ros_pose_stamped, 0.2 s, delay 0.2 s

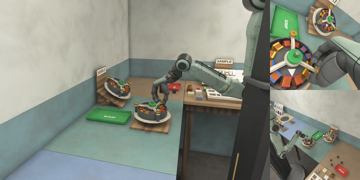R 271 348 117, 0 -1 -100, 84 55 0, 30, tips 19 31 149, 31 80 150, 8 81 150, -14 48 79. Base. Camera -690 607 512, 94 -11 -32, -12 -99 0
pose: {position: {x: 0.2709, y: 0.3485, z: 0.1171}, orientation: {x: 0.476, y: 0.880, z: -0.003, w: 0.001}}
gripper: {position: 0.0303}
thumb: {thumb_x: 0.0189, thumb_y: 0.0310, thumb_z: 0.1489}
index: {index_x: 0.0305, index_y: 0.0801, index_z: 0.1496}
middle: {middle_x: 0.0080, middle_y: 0.0807, middle_z: 0.1496}
ring: {ring_x: -0.0136, ring_y: 0.0481, ring_z: 0.0795}
base: {forward: 0.0000, left: 0.0000, turn_left: 0.000}

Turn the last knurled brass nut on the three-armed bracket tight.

pose: {position: {x: 0.3087, y: 0.3201, z: 0.1182}, orientation: {x: 0.476, y: 0.880, z: -0.002, w: -0.001}}
gripper: {position: 0.0294}
thumb: {thumb_x: 0.0199, thumb_y: 0.0320, thumb_z: 0.1489}
index: {index_x: 0.0305, index_y: 0.0810, index_z: 0.1497}
middle: {middle_x: 0.0084, middle_y: 0.0789, middle_z: 0.1487}
ring: {ring_x: -0.0136, ring_y: 0.0481, ring_z: 0.0796}
